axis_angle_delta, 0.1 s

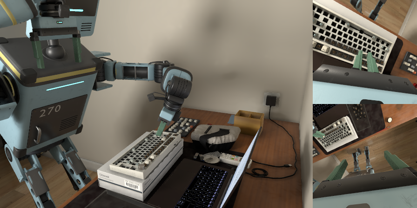R 400 -149 1216, 1 0 -100, 0 -100 0, 110. L 512 173 901, -40 -7 -91, -37 93 9, 15. Base. Camera 1073 -561 1319, -59 75 -31, 79 61 -2

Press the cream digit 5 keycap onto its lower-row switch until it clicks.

right position: 0.0 0.0 0.0
left position: 0.2 -0.6 -0.9; rotation: -0.50 0.14 -0.85 11.7; gripper: 1.3
base: 0.0 0.0 0.0
